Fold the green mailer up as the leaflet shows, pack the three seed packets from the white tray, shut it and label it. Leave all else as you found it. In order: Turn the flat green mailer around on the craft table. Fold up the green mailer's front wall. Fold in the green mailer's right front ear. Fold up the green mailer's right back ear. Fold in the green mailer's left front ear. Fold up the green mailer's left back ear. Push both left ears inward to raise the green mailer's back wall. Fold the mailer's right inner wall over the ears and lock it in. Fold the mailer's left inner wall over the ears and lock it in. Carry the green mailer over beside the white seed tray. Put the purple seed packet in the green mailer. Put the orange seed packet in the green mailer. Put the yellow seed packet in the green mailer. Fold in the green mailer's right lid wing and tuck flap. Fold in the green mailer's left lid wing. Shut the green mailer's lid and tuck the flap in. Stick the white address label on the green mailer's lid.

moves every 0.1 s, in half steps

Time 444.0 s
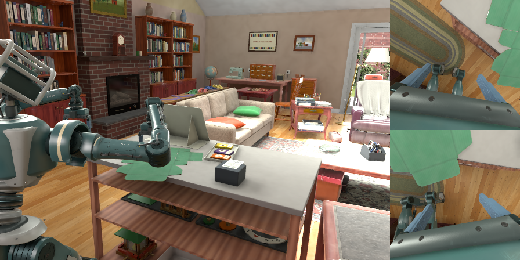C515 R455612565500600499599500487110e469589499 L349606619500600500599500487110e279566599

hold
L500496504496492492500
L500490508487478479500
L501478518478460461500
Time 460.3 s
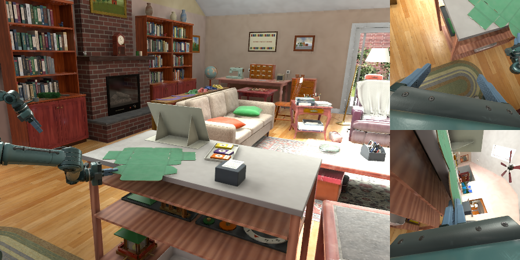C515 R400653604587505549504400502002e379606522 L288608644546585526549500413110e191553608

R489500477498484500500
R493502478498482500500
R497502478500480500500
R503502480498478500500
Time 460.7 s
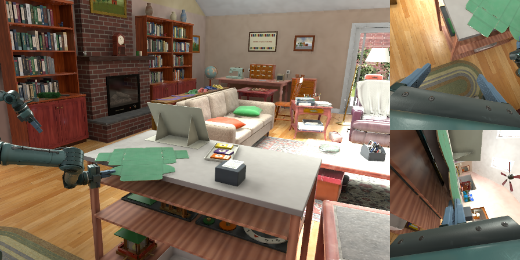C515 R399652600580504560504400502002e383603514 L288608644546585526549500413110e191553608

R509502483498478502500
R513502487498478500500
R517502489498476500500e519492449
R522502491498476500500
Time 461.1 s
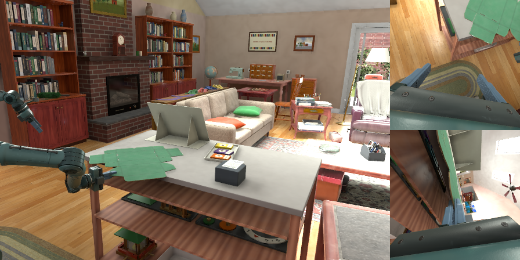C515 R401652597567504574503400503002e388600505 L288608644546585526549500413110e191553608

R524502493498478500500
R524502499498478500500e510494459
R526502503496478500500e508500460
R528502502496478500500
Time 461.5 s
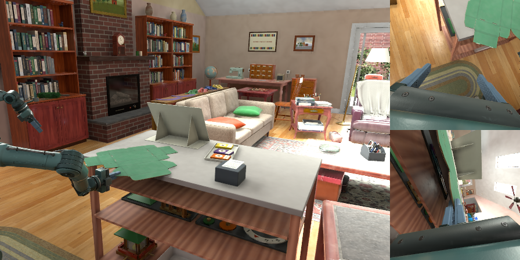C515 R406652596553504584503400503002e390600495 L288608644546585526549500413110e191553608

R526504505498480500500
R525502509498482500500
R523504511496484500500
R523502509496486498500
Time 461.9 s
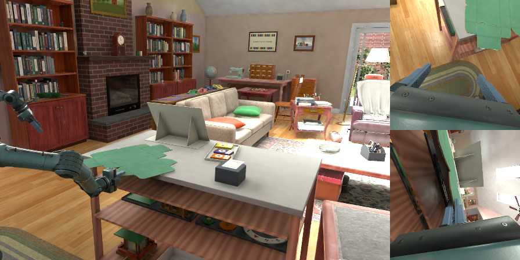C515 R411652598540504592503400503002e391599492 L288608644546585526549500413110e191553608

R518504507496490498526
R512504505
R506502504498500500500
hold
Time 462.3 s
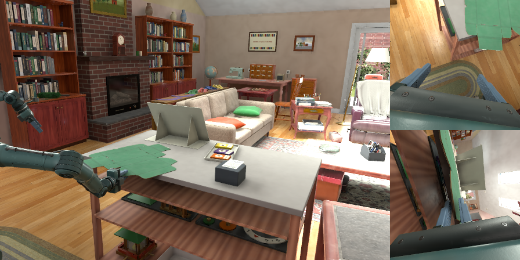C515 R414653599535505593502400505018e391599493 L288608644546585526549500413110e191553608

R500498500
hold
R498500496
R493498480
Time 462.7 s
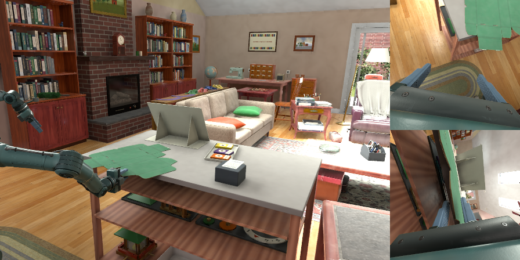C515 R414653599535505593502400505028e391599492 L288608644546585526549500413110e191553608

R484498463
R465498450500502500500
R445500449500506500500e502496464
R422498470502512500500e500502494
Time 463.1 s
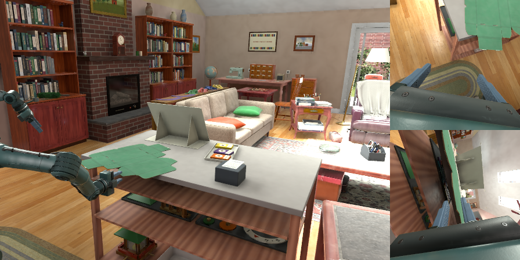C515 R406652589537505593502400505028e391597484 L288608644546585526549500413110e191553608

R406496495502518500500e497512524
R396498512500522500500e493524552
R397498516500524500500
R397500518500524500500
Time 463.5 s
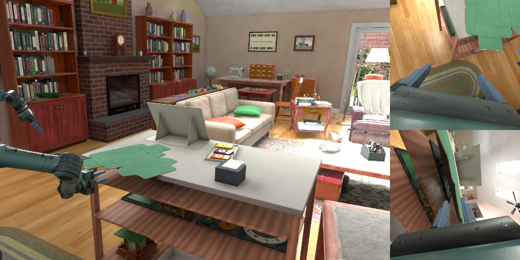C515 R386652590551506586503400505028e390602493 L288608644546585526549500413110e191553608

R399498522502524500500
R402498531502524500500e453550601
R406500543502526500500e440550609
R415498555500526498500e426550608
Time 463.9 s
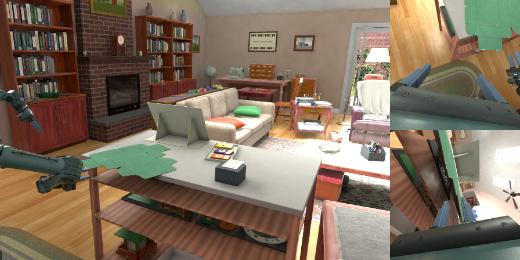C515 R365652596566505575504400504028e381613514 L288608644546585526549500413110e191553608

R423500564500528500500e413546601
R432498572502528500500e405538593
R438500571502526500500e402530583
R451500557500520500500e417518563
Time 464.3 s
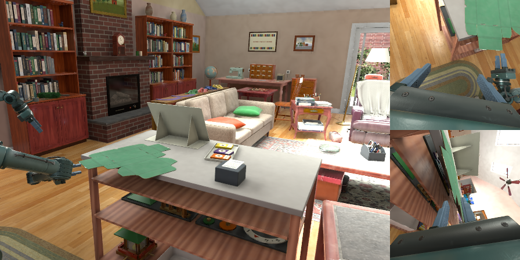C515 R350652611580505560504400503028e361621534 L288608644546585526549500413110e191553608

R464500540500514500500
R483500521
hold
R500500500
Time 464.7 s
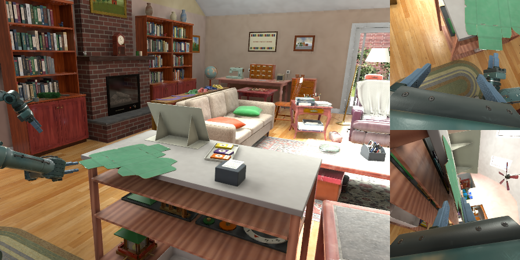C515 R345652616584505555504400503028e352623540 L288608644546585526549500413110e191553608

hold
R502500502
R514500507
R525502515
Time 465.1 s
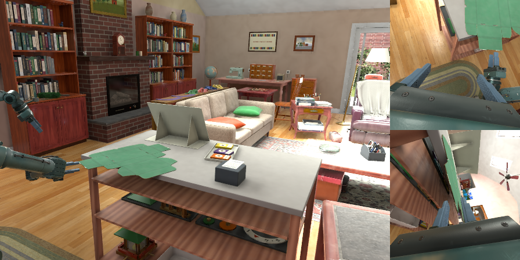C515 R347652617583505555504400503028e353622539 L288608644546585526549500413110e191553608

R533502518
R537502520500502502500
R539502520
R537502520
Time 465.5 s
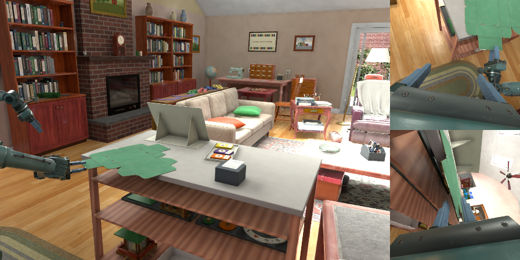C515 R355652622584505554505400503028e354622539 L288608644546585526549500413110e191553608

R533502518
R529502516
R517502509
hold
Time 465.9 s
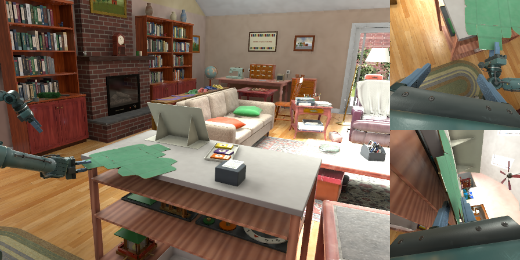C515 R360653624584505554505400502028e355621539 L288608644546585526549500413110e191553608

R500500500
R500500500500500500472
hold
hold
hold
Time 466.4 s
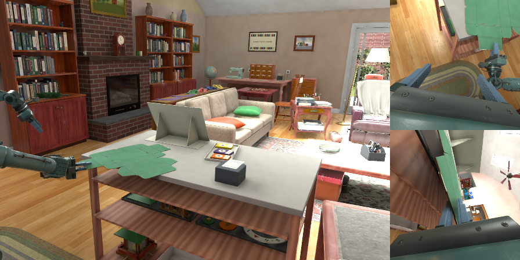C515 R360653624584505554505400502008e355621539 L288608644546585526549500413110e191553608

hold
hold
hold
hold
R500502494498494500500
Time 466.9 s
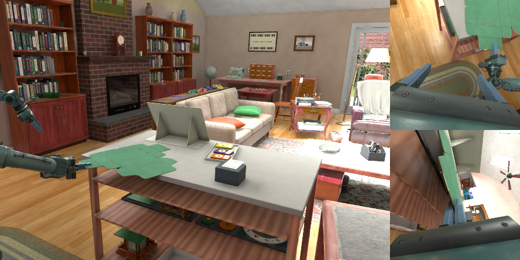C515 R360653624584505554505400502002e355621539 L288608644546585526549500413110e191553608

R501502488498488500500
R505502486500484500500
R507500484500482500500e541484476
R511500481498480498500
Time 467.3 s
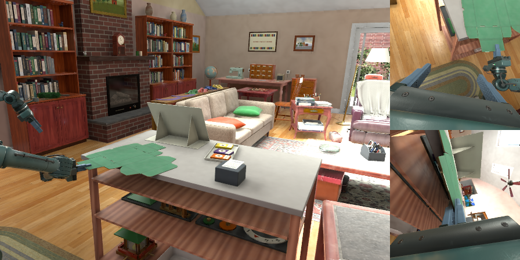C515 R360653621577505563504400503002e362619534 L288608644546585526549500413110e191553608

R515500483498478498500
R517502485500476500500
R521500485498476500500
R525500487498476500500
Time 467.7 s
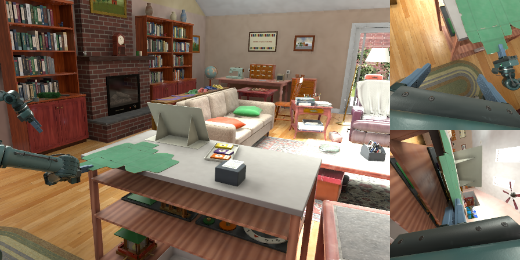C515 R365653617563505577504400504002e372615526 L288608644546585526549500413110e191553608

R530500490500474500500
R534500496500474500500
R538500498498474500500
R540500502498474498500
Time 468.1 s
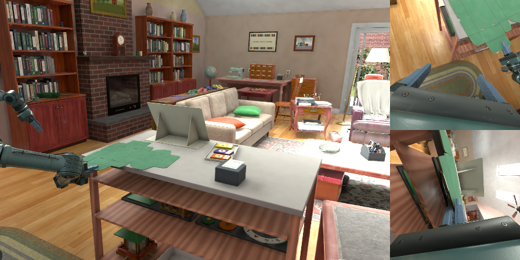C515 R371653617548505588503400504002e381610516 L288608644546585526549500413110e191553608

R540502504500474498500e524472469
R540502508500476500500
R543500510498478500500
R543502512498480500500
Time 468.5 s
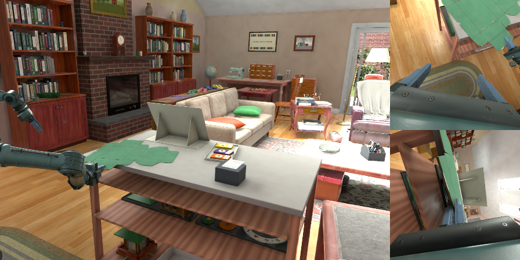C515 R380652618528505596502400505002e385605509 L288608644546585526549500413110e191553608

R539502512498482500500
R533502512498484500500
R529504510498488500526
R518504507
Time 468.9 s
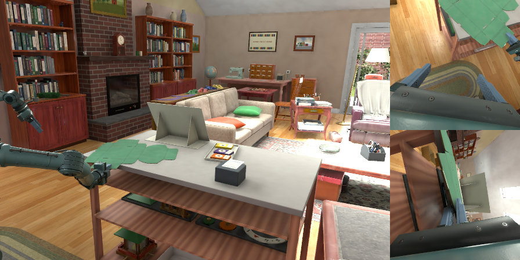C515 R387653621517505598501400505012e386604508 L288608644546585526549500413110e191553608

hold
R500498500500500500500
R500498500
hold
R500500498 L498498502
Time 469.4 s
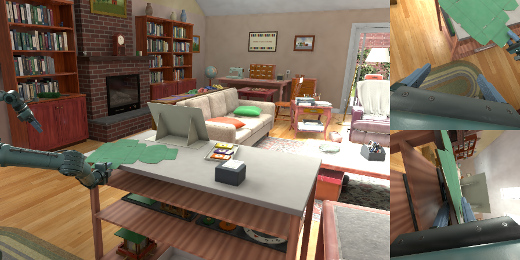C515 R387653621517505598501400505028e386604508 L288608644546585526549500413110e191553608

R497498482 L489492511
R494498460 L477484523
R489492441496500500500e518480455 L462472540
R488484433490500501500e521466443 L451464553
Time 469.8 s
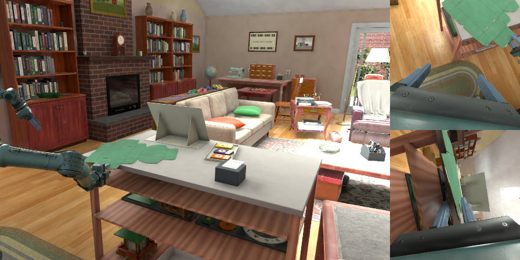C515 R386652613517507598501400506028e388602501 L283604649546585526549500413110e188555607

R493468446480500503500e521448441 L441458559
R496458464470500506500e517432451 L439456563
R495450478466500506500e510422469 L439456565e492506498
R491450482464502508472e505422478 L439458565e494500498
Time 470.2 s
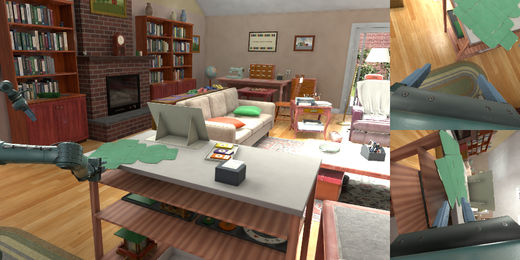C515 R385644604517526595504403526028e392588491 L270595662546585526549500413110e184557606

R485454481467502512500e499418488 L439454563e498498500
R479458475467504514500e494414496 L437454563500498500500e506498504
R472464471469508514500e488416501 L439458565e514496505
R466468470469510516500e484424503 L439458565e523492509
